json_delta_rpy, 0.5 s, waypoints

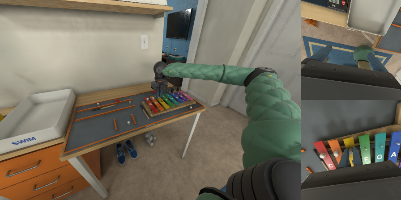R 701 -351 824, 0 0 -100, 0 -100 0, 13. L 590 485 1071, 0 0 -100, 0 -100 0, 110. Base. Head -24 34. Camera 140 -35 1224, 76 -33 -56, -40 -92 0

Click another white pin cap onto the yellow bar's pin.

{"right": {"position": {"x": -0.5, "y": -0.1, "z": -0.2}, "rotation": {"roll": 0.0, "pitch": 0.1, "yaw": 0.0}, "grip": 0.25}, "left": {"position": {"x": 0.0, "y": 0.0, "z": -0.1}}, "base": {"forward": 0.0, "left": -0.1, "turn_left": 0.0}}
